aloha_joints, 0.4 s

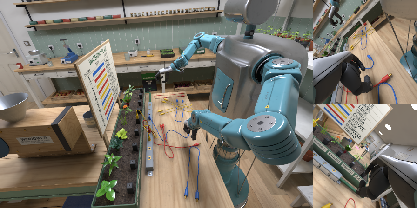R joints 104 85 -126 135 7 -49 89, 444 -331 176, 36 0 -93, 93 0 36, 12, tips 17 28 106, 18 66 108, 6 44 74. L joints 85 57 -118 128 56 -32 8, 317 143 64, 1 4 -100, -26 96 4, 10, tips 18 -29 106, 18 -65 108, 6 -43 75. Torso joints 379. Base. Camera 479 717 652, 1 -84 -54, -100 3 -7
[1.488, 0.991, -2.055, 2.242, 0.983, -0.561, 0.137, 0.11, 0.018, -0.029, 0.106, 0.018, -0.065, 0.108, 0.006, -0.043, 0.075, 1.814, 1.479, -2.206, 2.359, 0.118, -0.861, 1.545, 0.13, 0.017, 0.028, 0.106, 0.018, 0.066, 0.108, 0.006, 0.044, 0.074, 0.379, 0.000, 0.000, 0.000]

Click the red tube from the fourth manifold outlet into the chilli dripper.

[1.450, 0.996, -2.144, 2.072, 1.558, -0.408, -0.409, 0.11, 0.018, -0.029, 0.107, 0.018, -0.065, 0.108, 0.006, -0.043, 0.075, 1.814, 1.479, -2.206, 2.358, 0.119, -0.860, 1.544, 0.13, 0.017, 0.027, 0.107, 0.018, 0.066, 0.108, 0.006, 0.044, 0.074, 0.379, 0.000, 0.000, 0.000]
